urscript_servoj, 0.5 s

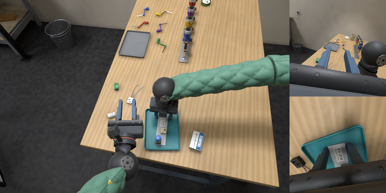R joints 90 25 -102 88 -87 77 -81, 834 -18 16, -4 3 -100, -60 -80 0, 49. L joints 93 51 -108 117 -24 -40 113, 859 116 226, 88 -48 0, -48 -88 0, 36. Torso joints 653. Camera 525 181 810, 48 -19 -86, -47 -88 -7
servoj([1.5627, 0.4439, -1.7846, 1.5355, -1.5256, 1.3395, -1.4101]) # right
rq_move(141) # right
servoj([1.6268, 0.8914, -1.8829, 2.0423, -0.4236, -0.7028, 1.9783]) # left
rq_move(172) # left
set_torso([0.653])

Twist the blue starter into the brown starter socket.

servoj([1.5997, 0.4534, -1.7603, 1.5535, -1.4966, 1.3820, -1.4056]) # right
rq_move(106) # right
servoj([1.6270, 0.8923, -1.8828, 2.0436, -0.4236, -0.7034, 1.9778]) # left
